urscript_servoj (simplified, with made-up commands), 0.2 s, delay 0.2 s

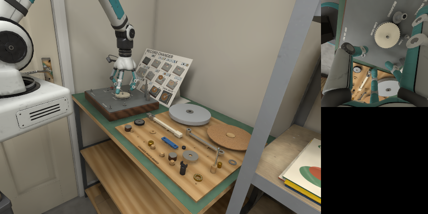R joints -4 28 110 0 42 54, 563 37 132, 1 0 -100, 65 -76 1, 60, tips 0 -38 147, 113 -37 129, 22 31 147, -22 31 147, -107 -35 134. Torso joints 755. Base. Camera -137 -542 436, 81 43 -41, 50 -86 8
servoj([-0.0720, 0.4810, 1.9205, -0.0015, 0.7270, 0.9411])
rq_move(158)
set_thumb([0.000, -0.038, 0.147])
set_index([0.113, -0.037, 0.129])
set_middle([0.022, 0.031, 0.147])
set_ring([-0.022, 0.031, 0.147])
set_little([-0.107, -0.035, 0.134])
set_torso([0.755])
set_base([0.000, 0.000, 0.0000])

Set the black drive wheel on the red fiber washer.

servoj([0.0536, 0.4192, 2.0377, -0.0027, 0.6762, 1.1081])
set_index([0.112, -0.036, 0.130])
set_little([-0.110, -0.036, 0.132])
